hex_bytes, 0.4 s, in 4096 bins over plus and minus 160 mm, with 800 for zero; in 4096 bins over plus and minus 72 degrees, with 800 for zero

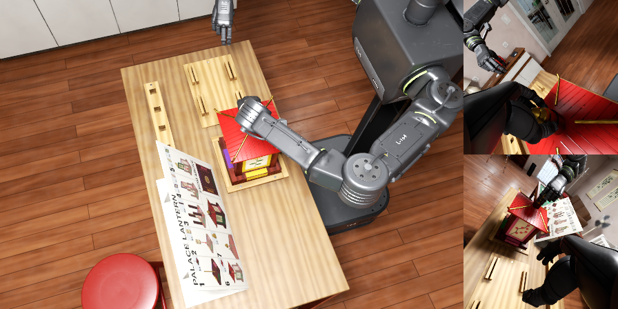R -2 1016 914, 1 100 0, -9 0 -100, 51, tips 13 8 105, 20 71 106, 5 71 105, -8 34 56, -18 33 50. L 73 1036 619, 0 100 0, 1 0 -100, 20, tips 21 -23 104, 20 -58 106, 3 -54 105, -8 -35 48, -18 -34 44. Base. Camera 1296, 1 90 44, 100 -1 0

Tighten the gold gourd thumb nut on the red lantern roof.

8008008008008008005F78008008008008008008008008008008008008008008007FE7FF8008067FA906F057EE81D80F8008008008007ED80C8017F57F27FC7F47F3800800800
